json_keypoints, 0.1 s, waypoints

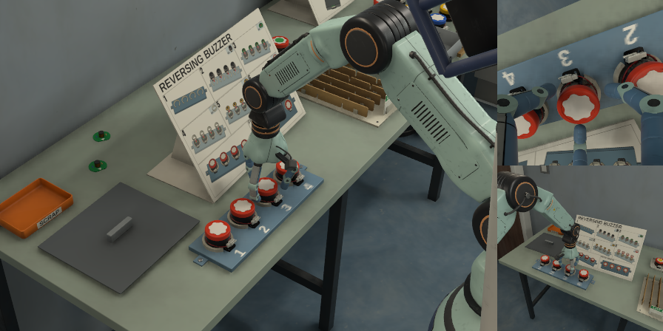R 540 -88 849, -1 0 -100, 75 66 -1, 69, tips 0 -42 146, 37 21 146, -37 21 146. Base. Camera -231 1038 1996, 46 -63 -62, -81 -59 1
{"arm": {"points": [540.8, -87.5, 969.0, 506.7, -117.5, 849.3, 573.4, -58.6, 848.6], "thumb": [0.0, -42.5, 146.4], "index": [36.9, 21.2, 146.4], "middle": [-36.9, 21.2, 146.4]}, "base": [0.0, 0.0, 0.000]}

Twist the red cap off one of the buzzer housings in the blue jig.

{"arm": {"points": [539.7, -89.3, 968.9, 506.0, -120.6, 849.3, 573.2, -61.1, 848.6], "thumb": [0.0, -42.1, 145.8], "index": [37.5, 21.3, 146.6], "middle": [-37.5, 21.3, 146.6]}, "base": [-0.7, 0.5, 0.000]}
